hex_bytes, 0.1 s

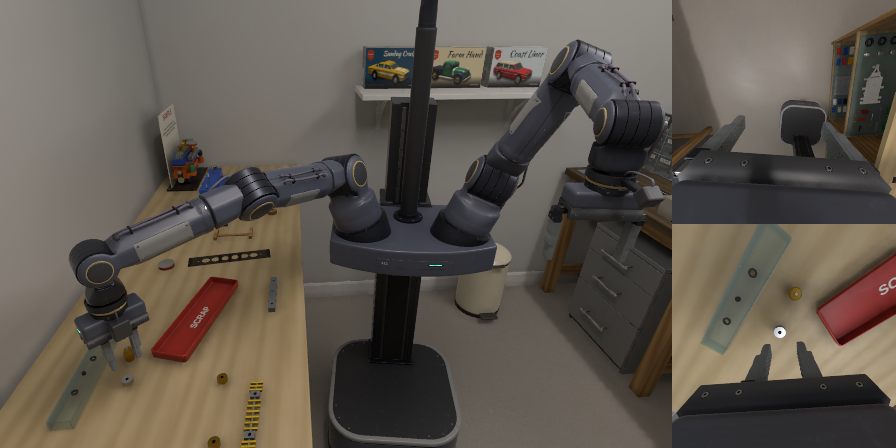R -415 621 599, 0 100 0, 69 0 73, 36. L 432 374 605, 0 100 0, -100 0 6, 110. Base. Camera 697, 0 47 88, 100 -1 0

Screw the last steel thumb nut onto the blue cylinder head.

7F87F9806800800800AC780E7FE806800800800000800800800
